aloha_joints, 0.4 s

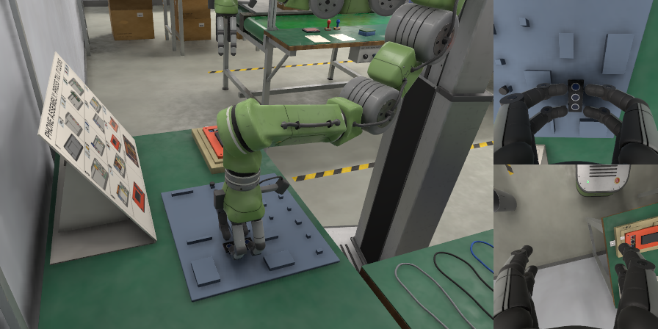R joints 6 -23 95 46 107 162 11, 472 -240 213, 0 0 -100, 0 100 0, 126, tips 18 -74 147, 18 74 147, -18 74 147, -18 -74 147. L joints 29 14 15 73 135 127 30, 488 419 13, 0 0 -100, -23 97 0, 22, tips 18 19 131, 18 -19 130, -18 -19 131, -18 19 130. Torso joints 748. Camera 558 938 537, -12 -83 -54, -99 12 5
[0.499, 0.247, 0.269, 1.266, 2.353, 2.222, 0.516, 0.18, 0.018, 0.019, 0.131, 0.018, -0.019, 0.130, -0.018, -0.019, 0.131, -0.018, 0.019, 0.130, 0.111, -0.404, 1.658, 0.799, 1.876, 2.829, 0.194, 1.00, 0.018, -0.074, 0.147, 0.018, 0.074, 0.147, -0.018, 0.074, 0.147, -0.018, -0.074, 0.147, 0.748]

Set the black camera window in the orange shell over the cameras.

[0.499, 0.252, 0.259, 1.260, 2.367, 2.202, 0.528, 0.18, 0.018, 0.019, 0.131, 0.018, -0.019, 0.131, -0.018, -0.019, 0.131, -0.018, 0.019, 0.131, 0.110, -0.404, 1.658, 0.799, 1.876, 2.829, 0.195, 1.00, 0.018, -0.074, 0.147, 0.018, 0.074, 0.147, -0.018, 0.074, 0.147, -0.018, -0.074, 0.147, 0.748]
